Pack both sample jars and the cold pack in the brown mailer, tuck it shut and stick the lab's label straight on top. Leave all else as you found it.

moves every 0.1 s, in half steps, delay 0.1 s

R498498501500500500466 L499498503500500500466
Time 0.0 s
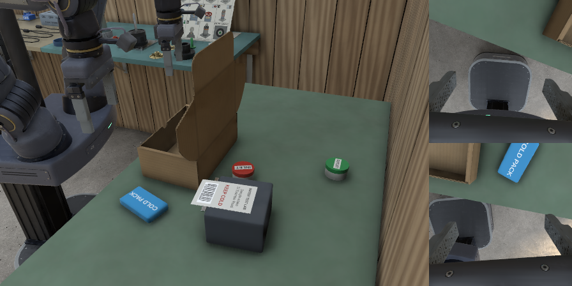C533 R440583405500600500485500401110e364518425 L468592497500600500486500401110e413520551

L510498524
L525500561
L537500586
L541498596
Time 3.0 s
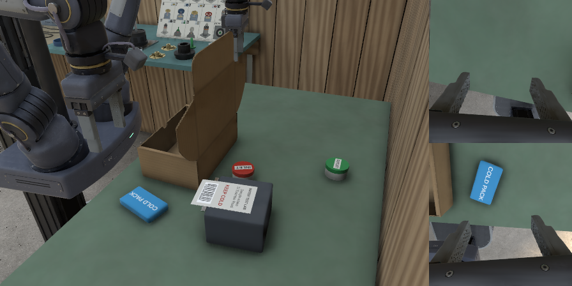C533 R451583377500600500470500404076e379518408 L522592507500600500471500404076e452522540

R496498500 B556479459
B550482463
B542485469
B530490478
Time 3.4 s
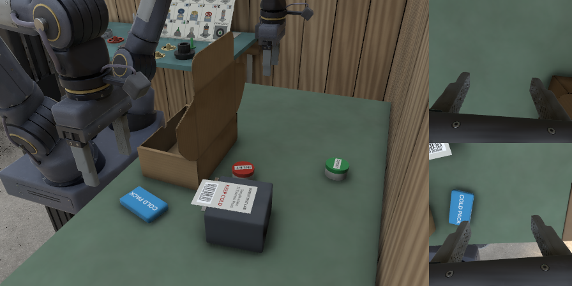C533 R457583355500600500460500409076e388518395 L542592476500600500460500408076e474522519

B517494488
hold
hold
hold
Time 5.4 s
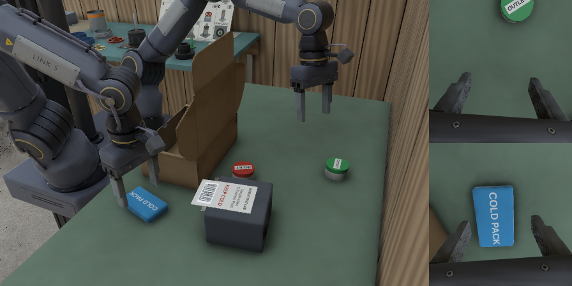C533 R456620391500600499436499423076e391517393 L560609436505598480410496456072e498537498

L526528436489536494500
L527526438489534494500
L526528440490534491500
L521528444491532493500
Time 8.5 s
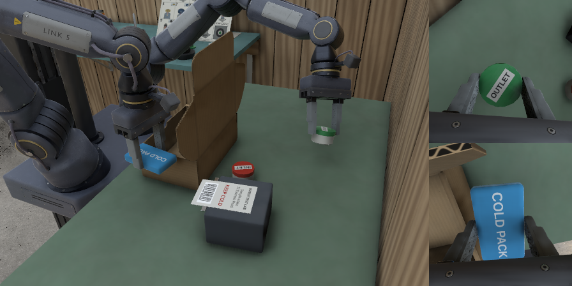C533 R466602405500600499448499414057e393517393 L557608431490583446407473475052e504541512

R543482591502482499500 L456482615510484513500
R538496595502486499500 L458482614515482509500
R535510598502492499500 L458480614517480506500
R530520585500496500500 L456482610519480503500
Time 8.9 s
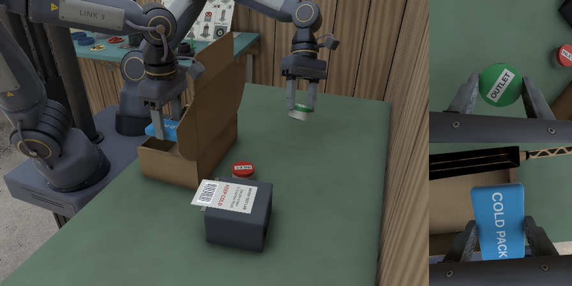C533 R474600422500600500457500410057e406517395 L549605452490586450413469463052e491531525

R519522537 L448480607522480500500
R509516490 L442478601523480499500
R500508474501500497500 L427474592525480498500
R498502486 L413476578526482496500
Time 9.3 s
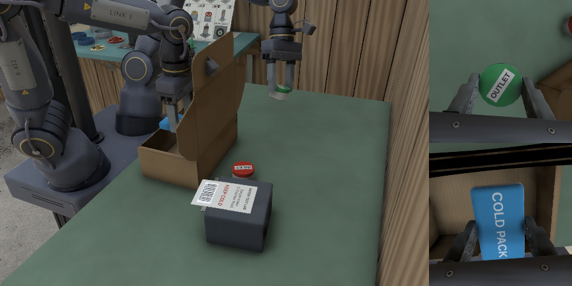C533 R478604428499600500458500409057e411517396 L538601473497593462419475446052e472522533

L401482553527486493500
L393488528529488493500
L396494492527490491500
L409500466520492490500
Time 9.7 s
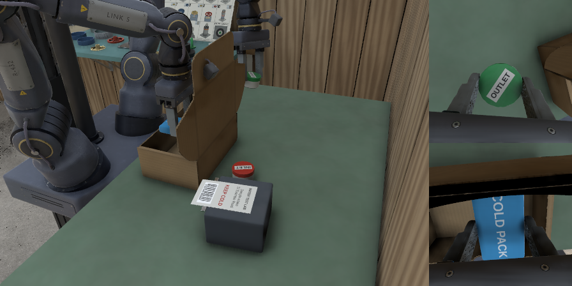C533 R477604427500600500458500409057e411517396 L518598482505598481425491435052e453518538

L426506444513492488500
L439506438506492489500
L464504458
L484500483
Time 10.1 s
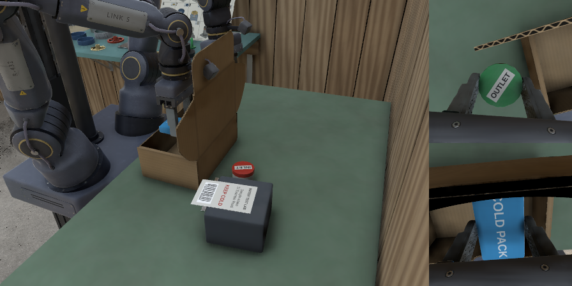C533 R478604427500600500458500409057e411517396 L504599472513599489428502430052e452518538

hold
hold
R498540501 L498498501
R498580501
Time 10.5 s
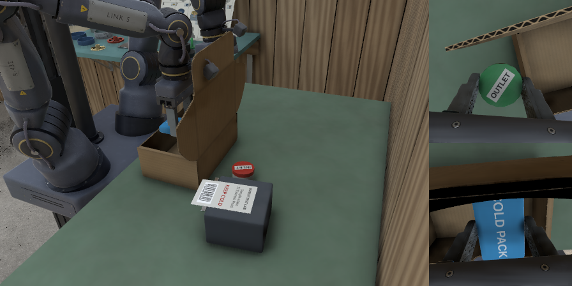C533 R478607427500600500458500409057e413517396 L503599471513599489429502430052e452518538

R498598501
R498592501
R498574501
R498548501500500500510
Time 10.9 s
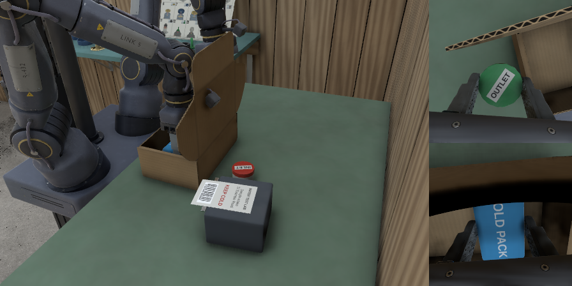C533 R478625427500600500458500409057e423520397 L503599471513599489428502430052e452518538

R497524499
R496510500
R498500501
hold
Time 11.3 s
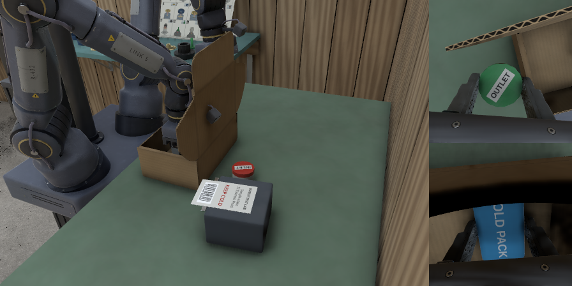C533 R477630427500600500458500409067e426521397 L503599471513599489428502430052e452518538

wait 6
R497500499
hold
hold
hold
R498454501
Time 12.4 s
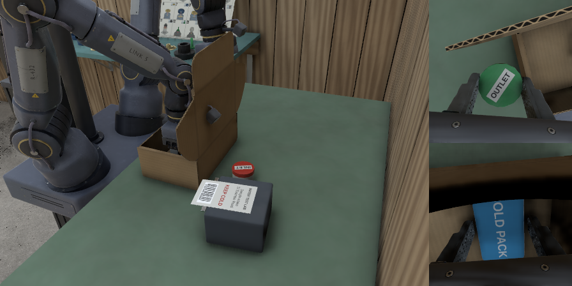C533 R478630427500600500458500409067e426521397 L503599471513599489428502430052e452518538

R497408499
R497386497
R495386493502496499500
R490388485501492497500
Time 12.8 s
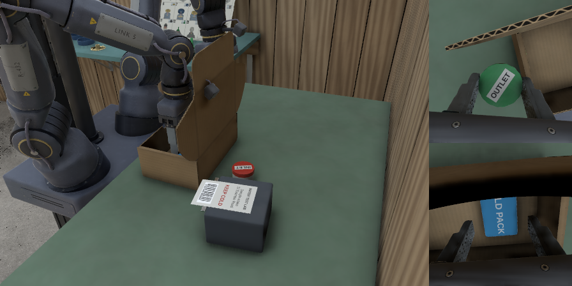C533 R477609426501600500459500409067e413517396 L503599471513599489428502430052e452518538

R482396471501486497500 L495498498499498498500
R475418450503476497500 L478492483493492492500
R470444430504468494500 L459486469487486484500
R468476420506464493500 L456480470485482480500
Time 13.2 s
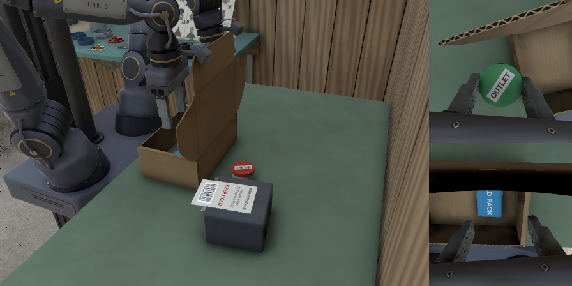C533 R472591414504600503477504403067e397517394 L498597467521596484434503425052e449518540

R472504421506462493500 L462478481486478482500
R482522419505462491500 L471482486489478483500
R486528417505460491500 L471486481491480484500
R494532416505460491500 L471496477496482489500
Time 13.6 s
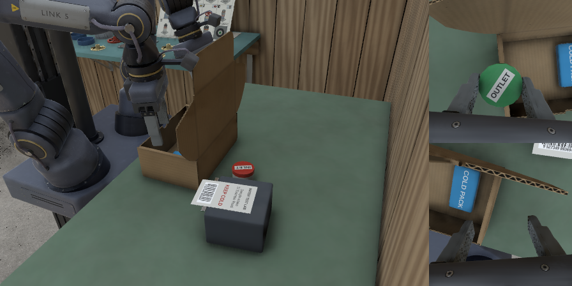C533 R469594399508599509501509400067e388517394 L492594464534592482445504417052e444519544

R501532418503460492504 L472504473498484494500
R510532418503460492500 L472514464501484502500
R517530418505462491500 L468522453501486508500
R524530419505462491500 L459530441500488515500
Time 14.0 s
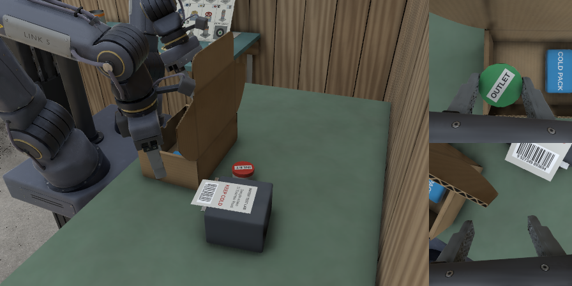C533 R471601382510598515529512405067e393518392 L487597456536592486455504411052e454517538

R529526422505460491500 L449528438499492520500
R536522423505460491500 L462518459
R541520425503460492500 L483506483500498506500
R545518435503462492500
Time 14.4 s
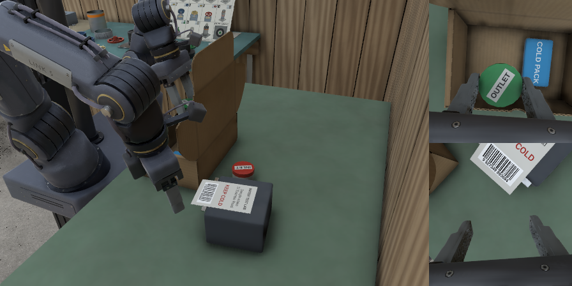C533 R478606366510597522555513418071e406521384 L480601447528595487458500409052e464517528

R549512446505462491500
R554502468505462491500
R558490498504462490500
R557480546504462490500
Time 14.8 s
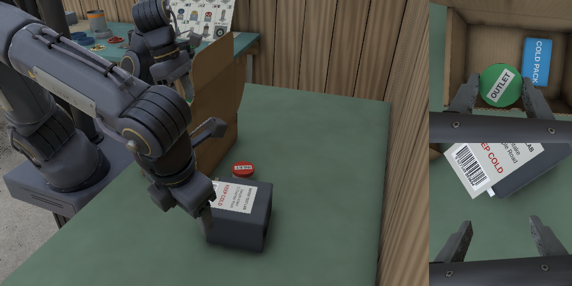C533 R489607359509595529576512437071e418527377 L480601447528595487458500409052e464517528

R552474580505464491500
R547476595503464492500
R542482593505462491500
R538492588505462491500
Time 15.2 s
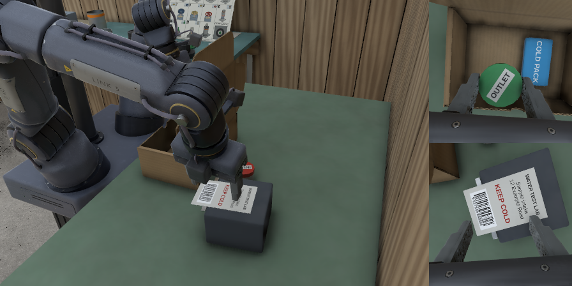C533 R499603376506594534591509460071e424528378 L480601447528595487458500409052e464517528

R536498578506464493500
R535504576505462491500
R534510575507462491500
R531520578507462491500
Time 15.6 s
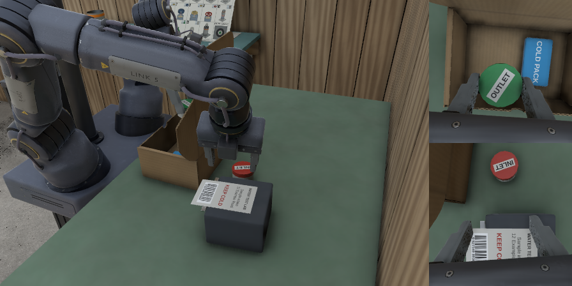C533 R507604392501592539599505487071e431531379 L480601447528595487458500409052e464517528

R529534579506464493500
R522558577504470494500
R514570568502478495500
R504548542
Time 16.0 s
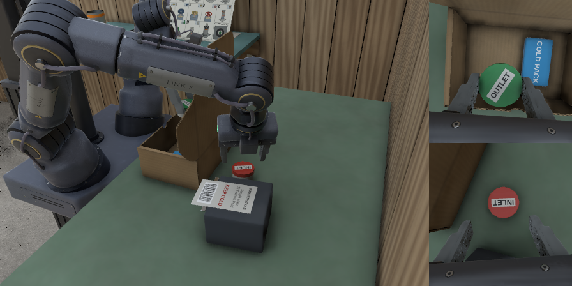C533 R512615407495591542600501509071e441536380 L480601447528595487458500409052e464517528

R500516515501498497500
hold
hold
R499518509500500500500 L500540500
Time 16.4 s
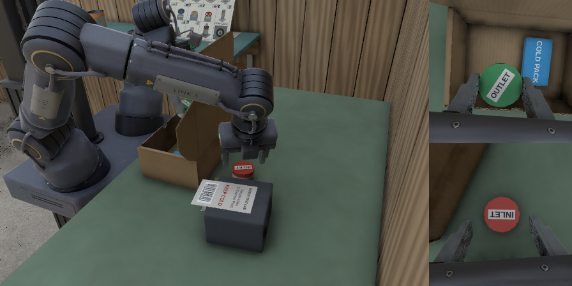C533 R512618409496591542600500510071e441537380 L480601447528595487458500409052e464517528

R499536518 L500582500
R497546520 L500600500
R497540519500500500475 L498592501e550512448
R498524512 L498570501
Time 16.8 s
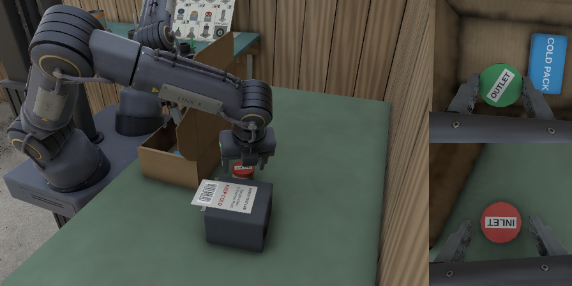C533 R512626413496591542599500510071e444539380 L480619447528595487458500409052e472519519

R499510507 L499550503500500500511
L498526501
L498510501
hold
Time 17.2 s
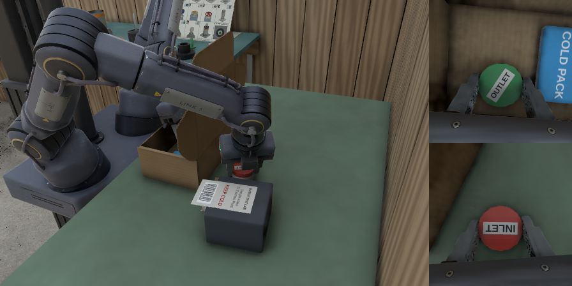C533 R512627414496591542599500510052e445539380 L480626447528595487458500409063e476520513

hold
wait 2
R499454492496510500500 L498454501
R496410480489522500500 L498412501499502498500
R490394459487532499500 L499400503506514498500
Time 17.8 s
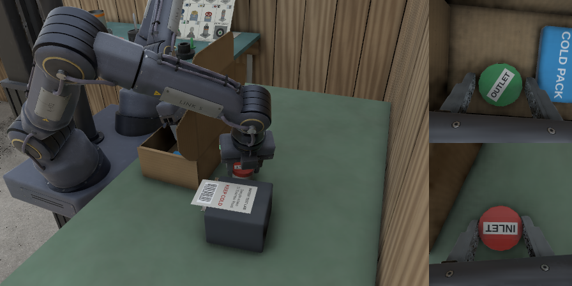C533 R512621412498591541600500505051e440535382 L480620447528595487458500409063e472519520

R487408436487536499500 L501414504514526497500
R484424422487536499500 L509432507520532501500
R474438420486536502500 L512446513521530504500
R467452423487538505500 L517456517523530508500
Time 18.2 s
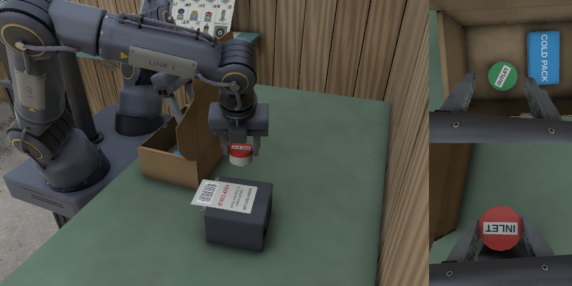C533 R510603399508595531598499480051e428527384 L481604448526596492443509419063e467518526

R461464425488538507500 L520456518521532509500
R456478434489536509500 L523456521519532510500
R453488441489536511500 L525452524516532509467
R446494446488536513500 L528446527516534509500
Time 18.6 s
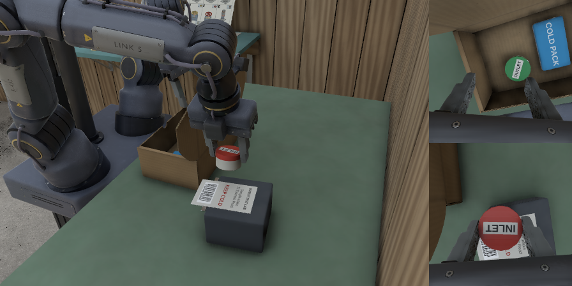C533 R501597384509598520589501454051e419523385 L486594452519598501425515435063e467518528

R445500455488534513500 L526444526514534507500
R443504465488536513500 L528442527511536506500
R442504474488534513500 L530444527507536506500
R439504482489536515500 L535446527505538507500
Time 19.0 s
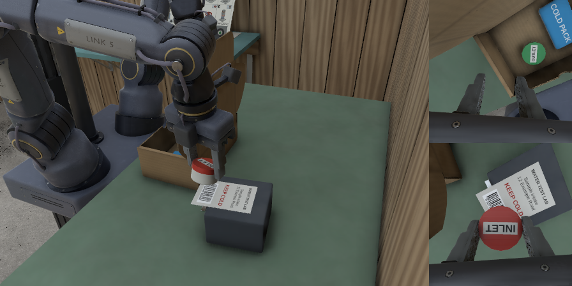C533 R490598375504599510574504433051e413521387 L492583457514599505411515457030e465518531

R438504490488536513500 L536452526505538507500
R437500508489536511500 L541462522502538506500
R437492525488536507500 L545468521500538506500
R441486547488534503500 L549476519497538508500
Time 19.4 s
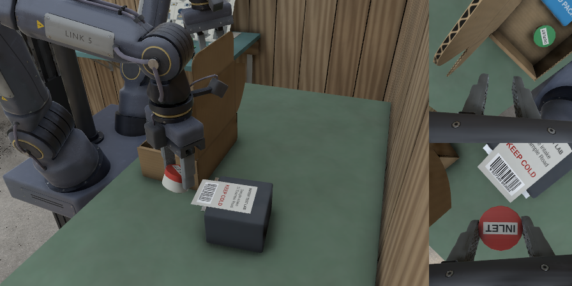C533 R477598374497600502554503416051e404518390 L500574462510599503402511484030e465519533

R449484561490532497500 L550482517494538507500
R464486571493530492500 L549490515491538506500
R478488574493528488500 L545498510491538506500e522510506
R494490576492526486500 L537506507492536507500
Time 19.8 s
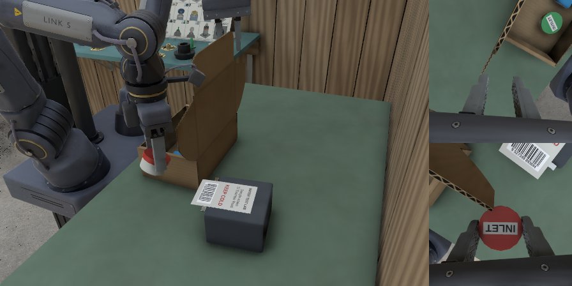C533 R468595387500600495533496406051e391517393 L511571465505600497401505510030e468520533

R509494576493524483500 L528510506492536507500
R525498578495522483500 L512512504492538507500
R535502583497522482500 L503514503494536507500
R545506585499522481500 L498508501497522503500
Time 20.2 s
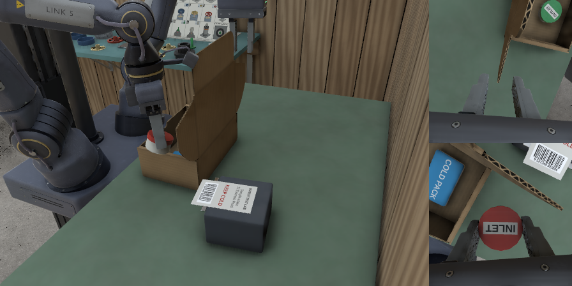C533 R471595403510599489516488402051e392517394 L516573466497600491407501536030e471522534

R551510589501524480500
R552512591503524480500
R551514589505524481500
R549516590505526481500
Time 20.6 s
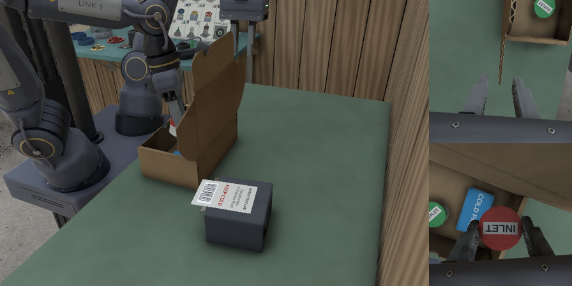C533 R482597421522597487498487401051e404516397 L516574466496599491409500542030e472522534

R544518583507528480500
R537514571509530479500
R531510555509532479500
R522502534507534480500
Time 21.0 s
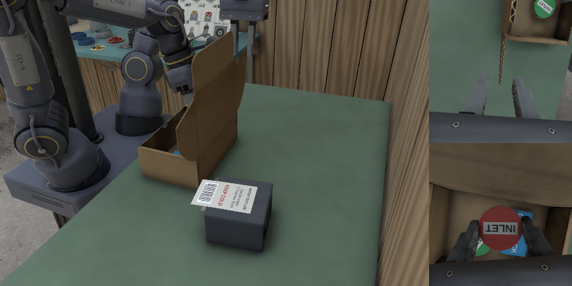C533 R491601437532594486476494403051e415516404 L516574466496599491409500542030e471522534

R517498517506534483500
R508496503504522490500
hold
R497498499499500498500
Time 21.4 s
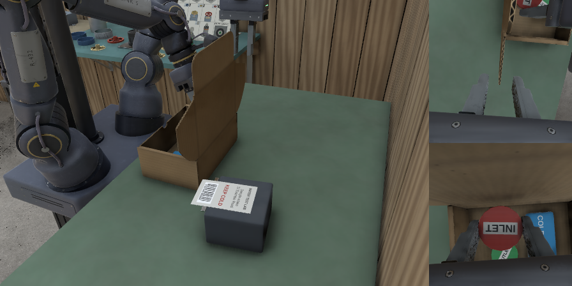C533 R494601441538591482458500409051e416516407 L516574466496599491409500542030e471522534

R497498499
hold
R497504499
R497540499
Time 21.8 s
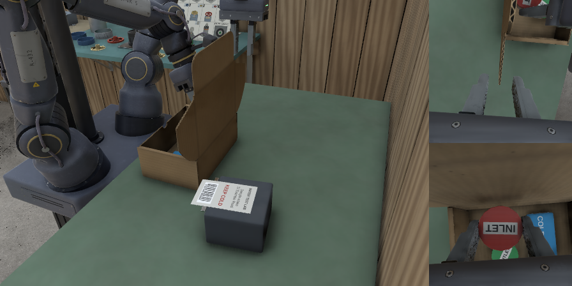C533 R494601441539590482458500409051e416515407 L516574466496599491409500542030e471522534

R498578501
R498598501
R496592501e545510536
R496572501e537508533
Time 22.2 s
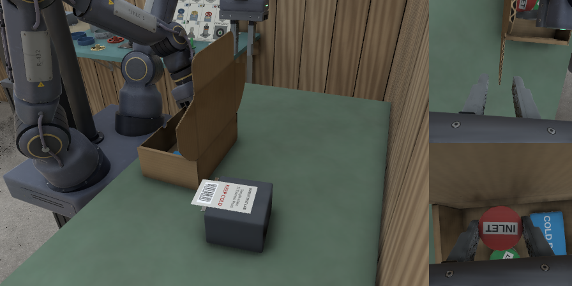C533 R495617441538591482458500409051e425517412 L516574466496599491409500542030e472522534

R496550501500500500511
R497526499
R497510499
hold
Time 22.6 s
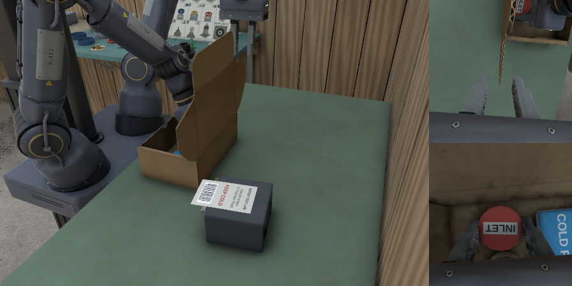C533 R494626441538591482458500409055e429518416 L516574466496599491409500542030e471522534

hold
hold
hold
R500454500
R498414501503498501500
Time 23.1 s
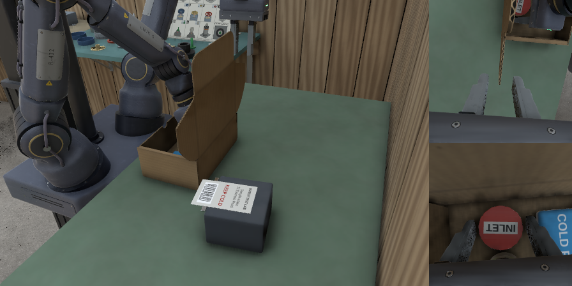C533 R494624441538591482458499409062e427518414 L516574466496599490409500542030e471522534

R496402501509494505500
R492424501514488514500
R486446497515484520500
R477456490514482524500
